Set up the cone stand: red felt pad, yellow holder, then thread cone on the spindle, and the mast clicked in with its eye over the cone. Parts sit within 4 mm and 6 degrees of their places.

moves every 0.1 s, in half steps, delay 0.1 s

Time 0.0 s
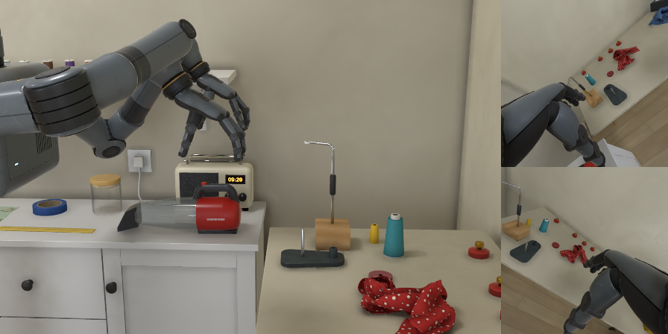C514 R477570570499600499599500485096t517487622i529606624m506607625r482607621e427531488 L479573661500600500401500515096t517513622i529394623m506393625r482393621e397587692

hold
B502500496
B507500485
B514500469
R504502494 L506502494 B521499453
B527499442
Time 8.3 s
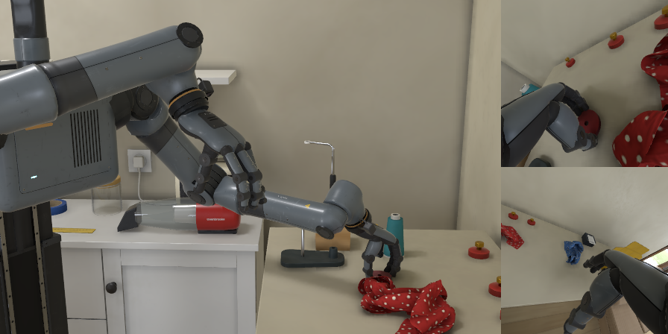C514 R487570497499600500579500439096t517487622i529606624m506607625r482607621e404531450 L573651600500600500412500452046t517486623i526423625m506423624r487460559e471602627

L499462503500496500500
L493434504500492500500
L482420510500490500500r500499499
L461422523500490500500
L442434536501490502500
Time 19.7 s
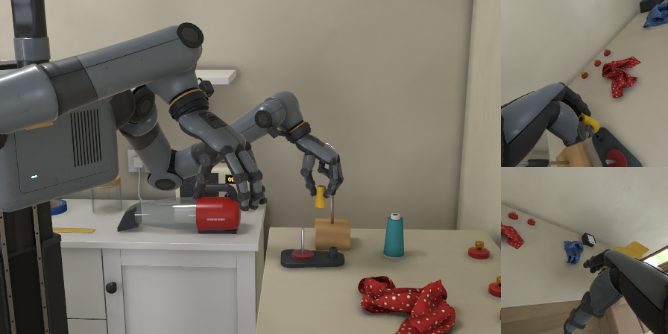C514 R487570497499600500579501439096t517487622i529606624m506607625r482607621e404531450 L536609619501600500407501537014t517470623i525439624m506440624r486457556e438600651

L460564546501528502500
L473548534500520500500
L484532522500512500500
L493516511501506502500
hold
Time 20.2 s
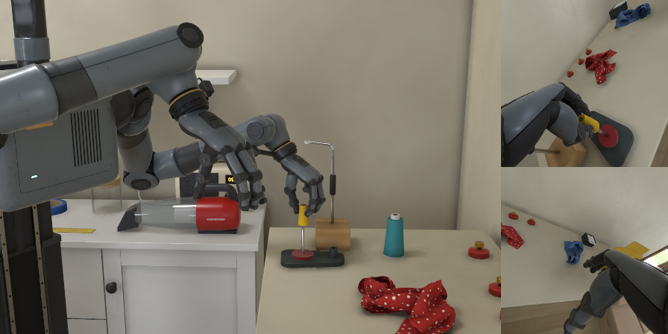C514 R487570497499600500579501439096t517487622i529606624m506607625r482607621e404531450 L529620627500600500414500552014t517470623i525439624m506440624r486457556e427599653

hold
hold
hold
L501506502499500498500
L501514504497500497500
L501520504
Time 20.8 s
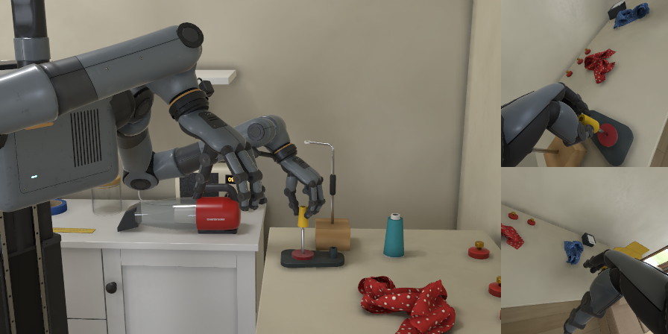C514 R487570497499600500579500439096t517487622i529606624m506607625r482607621e404531450 L530621627501600499414501552014t517470623i525439624m506440624r486457556e427600653

L501522502
L500534500
L499546498
L501554497
L502554499
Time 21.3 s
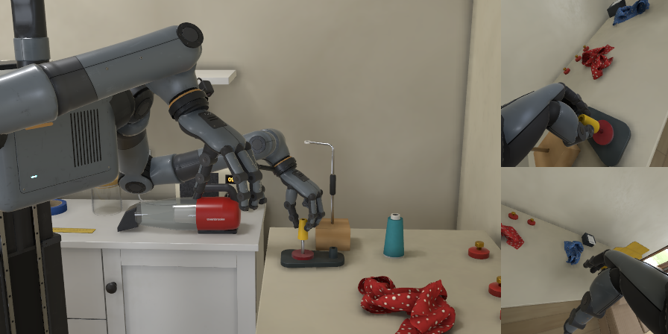C514 R487570497499600500579500439096t517487622i529606624m506607625r482607621e404531450 L530632628501600498414502552014t517470623i525439624m506440624r486457556e424602650

L500544500
L500532500
L500516500
hold
hold
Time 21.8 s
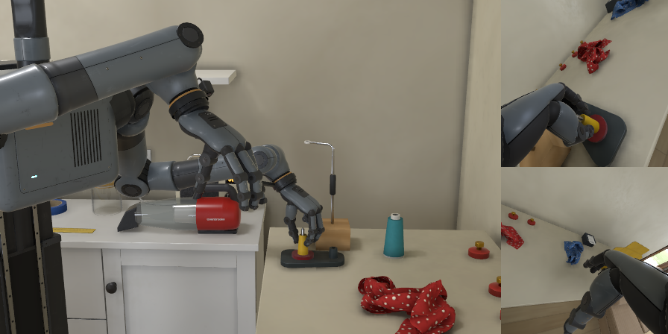C514 R487570497499600500579500439096t517487622i529606624m506607625r482607621e404531450 L530639628501600498414502552014t517470623i525439624m506440624r486457556e423603648

hold
Lt501491498i500505498m500503499
L502500499t500497500i500502500m500501500
L502498499t500501500i500499500m500499500
L500494500t500501500i500499500
L500480500500496500500t500501500i500498500m500498500
L503460501500490500500t500502500i500497500m500497500
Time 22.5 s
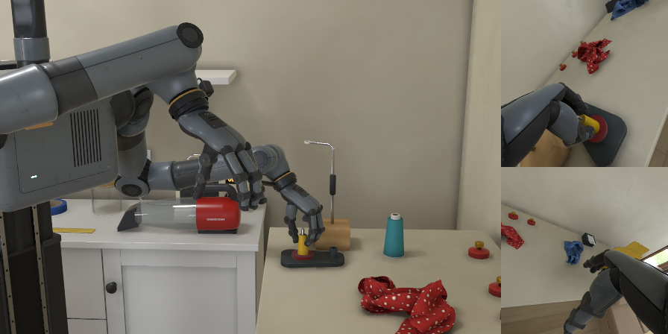C514 R487570497499600500579501439096t517487622i529606624m506607625r482607621e404531450 L530638628501600498414502551018t517472623i525437625m506439624r486457556e423603648

L511436503500482500500t500506500i501493500m500492500r500501502
L524420503500478500500t500511500i501488500m500487500r500501505
L548426505502476499500t500515500i502484500m500483500r500502506
L573440510503474501500t500513500i501486500m500485500r500502506
L586452512501472502500t500508500i501491500r500501505
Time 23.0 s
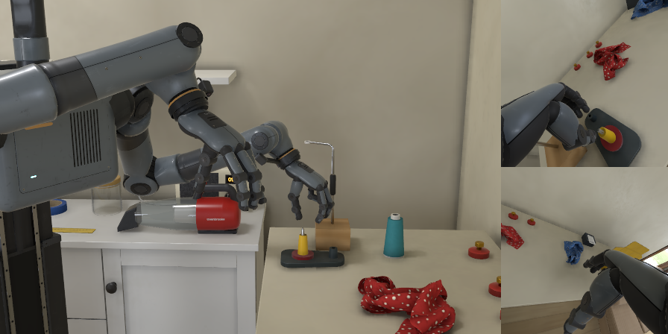C514 R487570497499600500579500439096t517487622i529606624m506607625r482607621e404531450 L535622628502600499407502537041t517483624i526425625m506426624r487459561e430602650

L590460513500472500500r500500504
L592468512502474499500
L592474512502474499500
L593482514502474499500
L595490514502474499500
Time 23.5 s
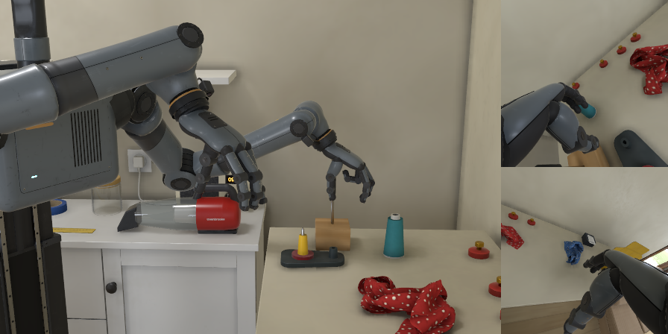C514 R487570497499600500579500439096t517487622i529606624m506607625r482607621e404531450 L563611632500600499400500509058t517491624i527416625m506416624r487459566e460597646

L597500515502474499500
L595512514502474499500
L577528511501476497500
L557540507501480497500
L533540504502486499500
